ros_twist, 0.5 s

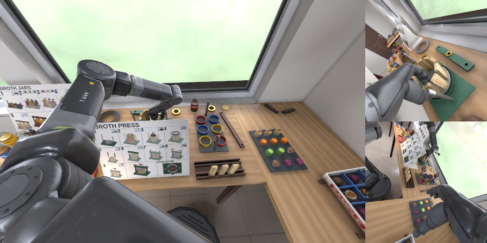R 448 -399 385, 0 0 -100, 17 99 0, 96, tips 15 -12 123, 21 106 124, 4 106 125, -13 107 122, -28 104 102. L 469 404 123, -1 3 -100, 24 -97 -3, 22, tips 15 -28 125, 24 -65 126, 6 -66 125, -10 -41 64, -22 -40 58. Base. Head 27 48. Camera 63 35 684, 59 31 -75, 46 -89 0

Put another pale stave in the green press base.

right_twist: {linear: {x: -0.001, y: 0.001, z: 0.001}, angular: {x: 0.00, y: 0.00, z: 0.00}}
right_gripper: {position: 0.096}
right_thumb: {thumb_x: 0.000, thumb_y: 0.000, thumb_z: 0.000}
right_index: {index_x: 0.000, index_y: 0.000, index_z: 0.000}
right_middle: {middle_x: 0.000, middle_y: 0.000, middle_z: 0.000}
right_ring: {ring_x: 0.000, ring_y: 0.000, ring_z: 0.000}
right_little: {little_x: 0.000, little_y: 0.000, little_z: 0.000}
left_twist: {linear: {x: 0.001, y: -0.056, z: 0.152}, angular: {x: 0.00, y: 0.00, z: -0.14}}
left_gripper: {position: 0.024}
left_thumb: {thumb_x: 0.000, thumb_y: 0.000, thumb_z: 0.000}
left_index: {index_x: 0.000, index_y: -0.002, index_z: 0.000}
left_middle: {middle_x: 0.000, middle_y: -0.002, middle_z: 0.000}
left_ring: {ring_x: 0.000, ring_y: 0.002, ring_z: 0.001}
left_little: {little_x: 0.001, little_y: 0.002, little_z: 0.003}
cmd_vel: {linear: {x: 0.000, y: 0.000}, angular: {z: 0.000}}
head: {pan: 0.00, tilt: 0.00}
